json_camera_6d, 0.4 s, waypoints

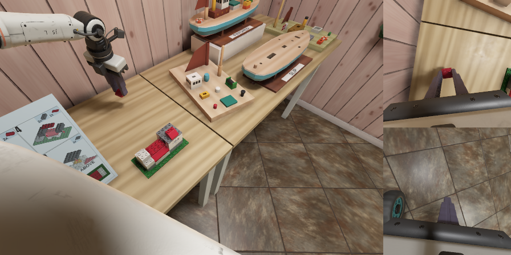R 385 797 611, 32 53 78, 85 20 -49, 0. L -283 -148 710, -3 48 88, 91 38 -18, 31. Base. Head 25 52. Camera 1305, 0 -62 -79
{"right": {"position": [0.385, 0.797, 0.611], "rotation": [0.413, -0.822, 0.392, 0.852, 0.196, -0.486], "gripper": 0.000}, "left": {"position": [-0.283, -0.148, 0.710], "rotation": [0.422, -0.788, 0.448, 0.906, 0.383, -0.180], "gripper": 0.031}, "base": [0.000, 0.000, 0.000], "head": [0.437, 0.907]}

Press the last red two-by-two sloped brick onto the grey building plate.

{"right": {"position": [0.385, 0.797, 0.611], "rotation": [0.413, -0.822, 0.392, 0.852, 0.196, -0.486], "gripper": 0.000}, "left": {"position": [-0.240, -0.124, 0.675], "rotation": [0.754, -0.560, 0.344, 0.655, 0.603, -0.455], "gripper": 0.000}, "base": [0.000, 0.000, 0.000], "head": [0.437, 0.907]}
